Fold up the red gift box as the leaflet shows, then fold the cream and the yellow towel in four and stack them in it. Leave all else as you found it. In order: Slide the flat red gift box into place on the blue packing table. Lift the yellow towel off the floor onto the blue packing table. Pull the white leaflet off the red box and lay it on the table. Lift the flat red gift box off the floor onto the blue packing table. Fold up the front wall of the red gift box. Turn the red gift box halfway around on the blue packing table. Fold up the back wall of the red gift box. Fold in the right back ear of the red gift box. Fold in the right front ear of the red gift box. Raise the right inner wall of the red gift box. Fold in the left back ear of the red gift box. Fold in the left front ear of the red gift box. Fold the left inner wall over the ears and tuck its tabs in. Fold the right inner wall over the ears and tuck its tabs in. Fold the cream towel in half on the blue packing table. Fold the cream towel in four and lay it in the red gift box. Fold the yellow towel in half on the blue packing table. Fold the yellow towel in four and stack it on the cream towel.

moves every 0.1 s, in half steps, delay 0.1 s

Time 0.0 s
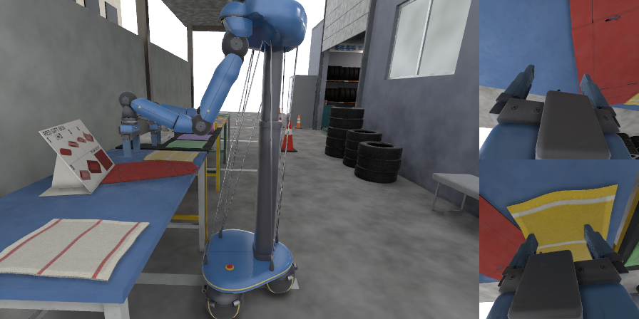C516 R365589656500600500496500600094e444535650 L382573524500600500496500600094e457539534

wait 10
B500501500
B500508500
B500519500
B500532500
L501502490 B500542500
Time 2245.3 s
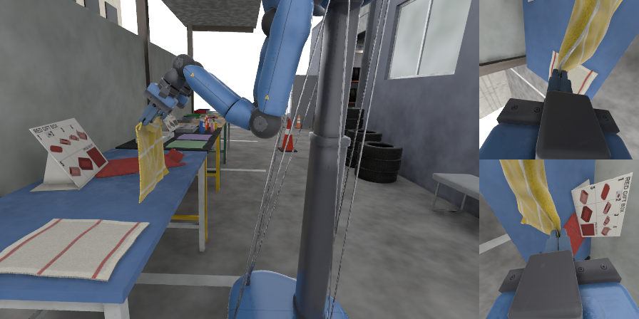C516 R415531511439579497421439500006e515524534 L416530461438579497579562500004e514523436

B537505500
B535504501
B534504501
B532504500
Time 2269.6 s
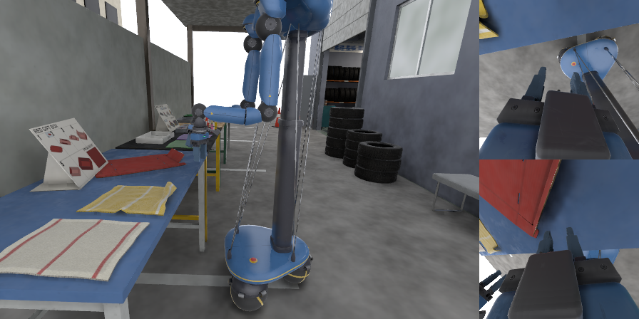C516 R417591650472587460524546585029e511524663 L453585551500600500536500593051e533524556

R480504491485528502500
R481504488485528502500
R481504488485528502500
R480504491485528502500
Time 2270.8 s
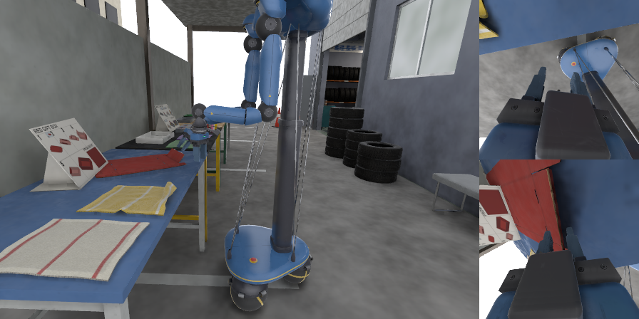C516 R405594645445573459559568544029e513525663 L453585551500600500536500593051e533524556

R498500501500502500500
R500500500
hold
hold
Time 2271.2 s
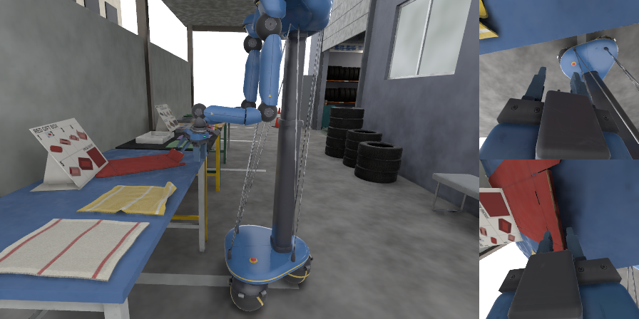C516 R405594645445573460559568543029e513525663 L453585551500600500536500593051e533524556

R499502498
R495506496
R491508494
R490512492
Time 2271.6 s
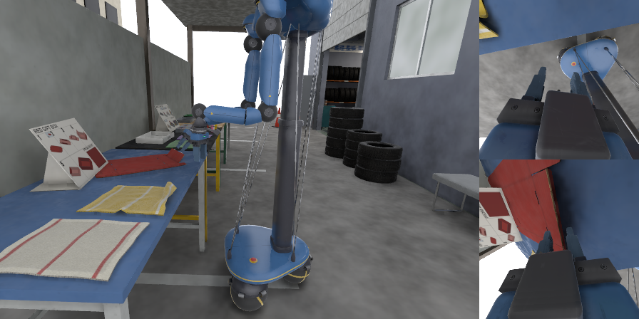C516 R404595644445573460559568543029e511524663 L453585551500600500536500593051e533524556

R487516491
R485520491
R486518490
R489514490
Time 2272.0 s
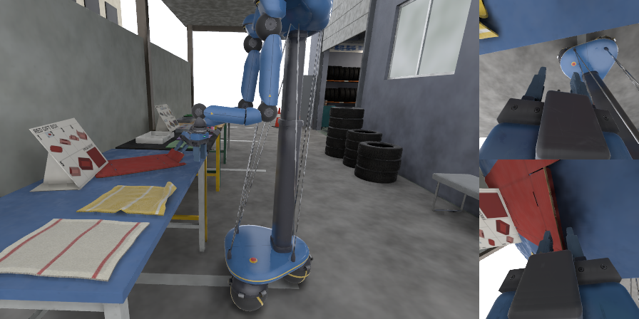C516 R401599642445573460559568543029e507524663 L453585551500600499536500593051e533524556

R492510495
R493506497
hold
hold
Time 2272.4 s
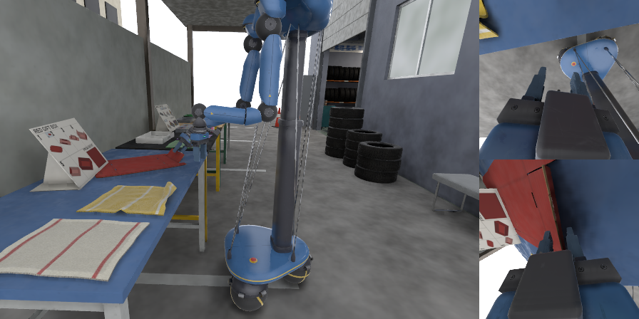C516 R400601641445573460559568543029e504524663 L453585551500600500536500593051e533524556

hold
R502500499500500500470
hold
R500500500
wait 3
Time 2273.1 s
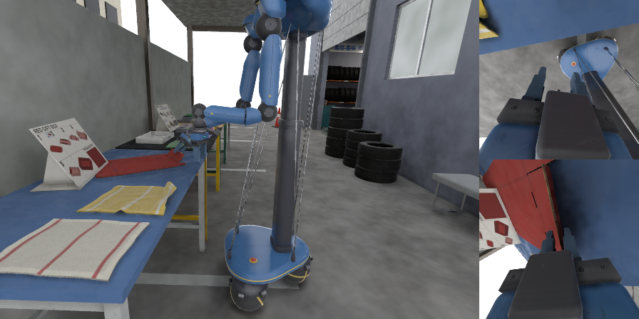C516 R400601641445573460559568543006e504524663 L453585551500600500536500593051e533524556

hold
hold
hold
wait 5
R509496506
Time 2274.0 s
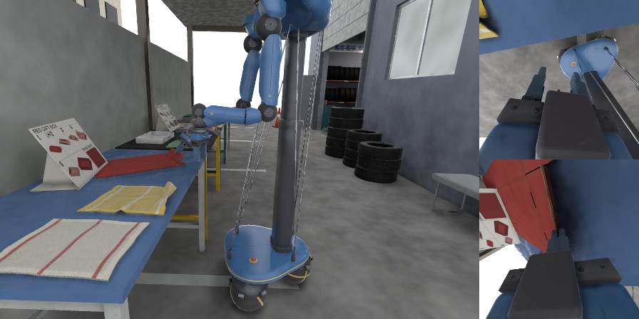C516 R400601641445573460559568543002e504524663 L453585551500600500536500593051e533524556

R519492514502500499500
R522492517
R522492517501500497500
R524492516
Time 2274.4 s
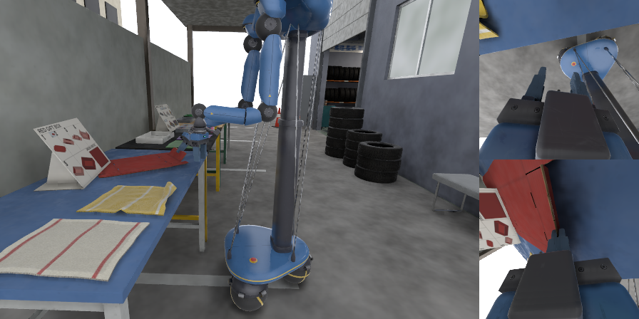C516 R404599644446574460560567544002e509524663 L453585551500600500536500593051e533524556

R524492516501500497500
R522494517
R520490516501500497500
R511478507504502495500
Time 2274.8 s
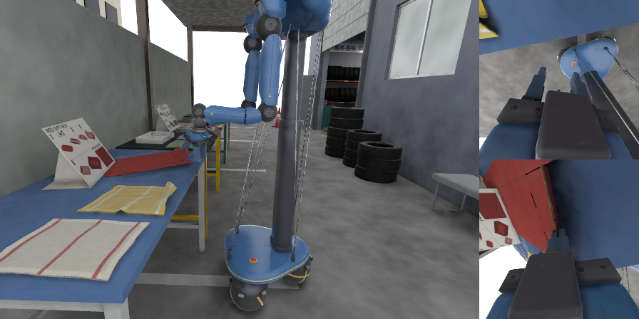C516 R409598647447575461561566545002e514525663 L453585551500600500536500593051e533524556

R499462498508502490500
R492450495509502487500
R490444495509500487500
R487442491510500486500
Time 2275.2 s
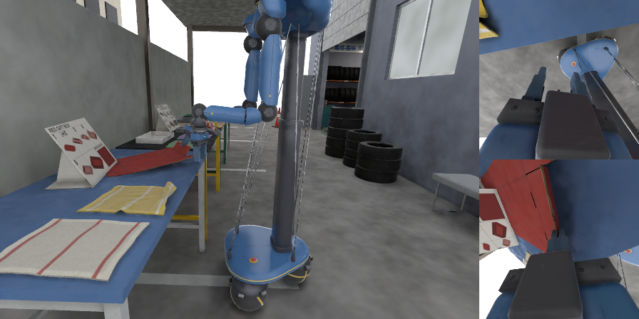C516 R408588647454582466566557549002e514525663 L453585551500600500536500593051e533524556

R484442489510502486500
R484444489510502486500
R483442487510500486500
R480444487510500486500
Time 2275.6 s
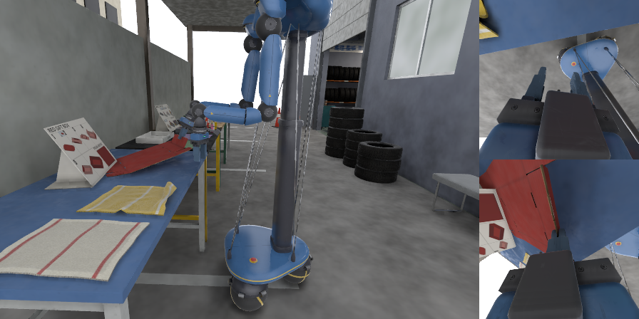C516 R405575645464590473572545553002e506524662 L453585551500600499536500593051e533524556

R479446485510500486500
R478446483511500488500
R479450485511500488500
R486468490
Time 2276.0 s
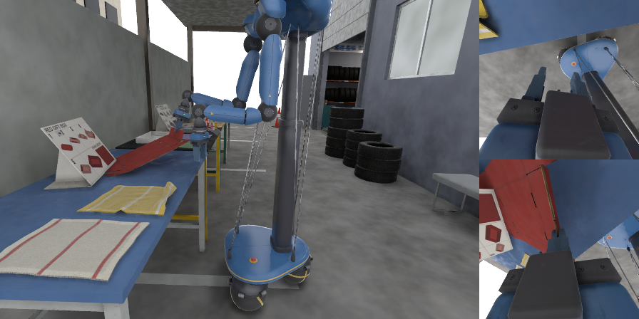C516 R401564641475595480576532556002e494522661 L453585551500600499536500593051e533524556

hold
hold
R501498502502500503500
hold
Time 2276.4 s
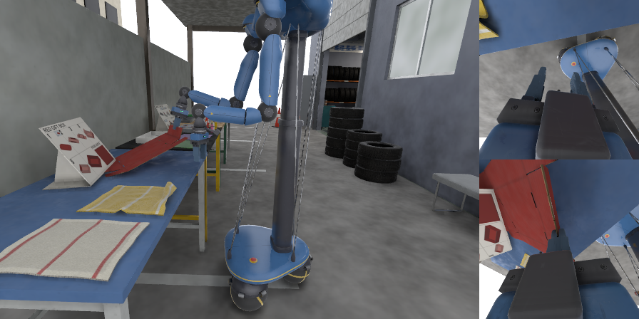C516 R400562641475595481577531556002e493522660 L453585551500600499536500593051e533524556

hold
R520558516492500517500
R538616530480500532500
R546644532472500539500
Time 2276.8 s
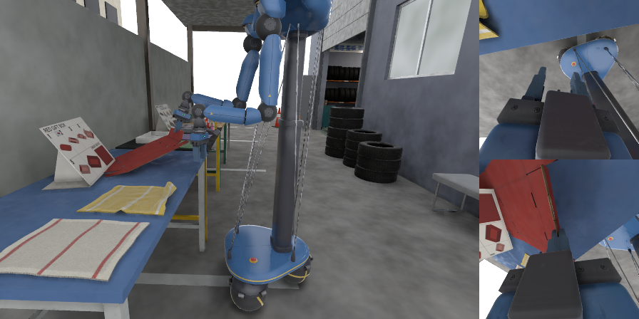C516 R404575644465590474572544554002e505524662 L453585550500600500536500593051e533525556

R540644526471500540500
R526600519481502526500
R510536508
R489454493510500486500
